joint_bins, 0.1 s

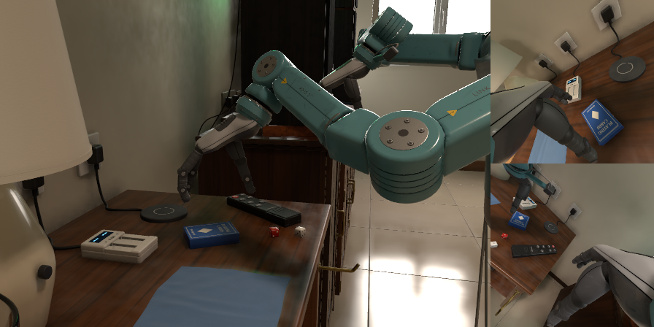R joints 106 26 -81 127 -120 103 -85, 470 -55 189, 0 0 -100, 100 0 0, 96, tips 15 -12 123, 21 106 124, 4 106 125. L joints 72 29 -49 92 24 -100 66, 649 235 101, -1 0 -100, -86 -50 0, 96, tips 15 12 123, 21 -106 124, 4 -106 125. Torso joints 178. Camera 399 985 336, 25 -94 -23, -97 -26 -1

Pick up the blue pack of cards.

128 128 128 128 128 128 128 255 128 128 128 128 128 128 128 128 128 126 124 127 121 124 132 131 255 128 128 128 128 128 128 128 128 128 128
